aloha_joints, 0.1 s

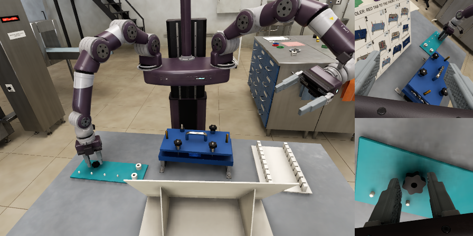R joints 29 60 32 64 1 24 -53, 446 -401 34, 1 0 -100, -39 92 0, 39. L joints 41 51 8 68 -123 -93 -115, 513 328 373, 27 -88 -40, -87 -40 29, 94. Torso joints 849. Base. Camera 1075 39 651, -85 -8 -52, -7 100 -4
[0.708, 0.899, 0.140, 1.188, -2.145, -1.616, -2.009, 1.00, 0.508, 1.042, 0.565, 1.112, 0.009, 0.413, -0.920, 0.42, 0.849, 0.000, 0.000, 0.000]

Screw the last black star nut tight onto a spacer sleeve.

[0.709, 0.898, 0.140, 1.189, -2.145, -1.617, -2.010, 0.99, 0.506, 1.071, 0.563, 1.092, 0.010, 0.403, -0.919, 0.42, 0.849, 0.000, 0.000, 0.000]
